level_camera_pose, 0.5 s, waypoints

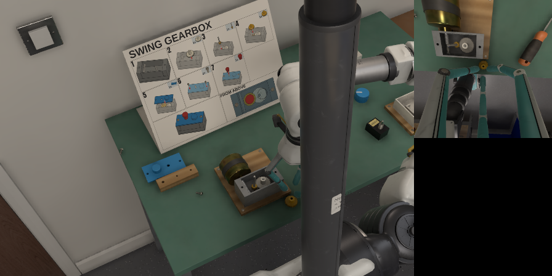R 136 985 598, 0 100 0, 100 0 -2, 21, tips 0 -17 199, 15 8 199, -15 9 199. Base. Camera 1055, -6 79 61, 100 7 0
R534746400500600500600500498021t500500500i500500500m500500500 B500500500

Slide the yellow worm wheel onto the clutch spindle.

R534753400500600500600500499021
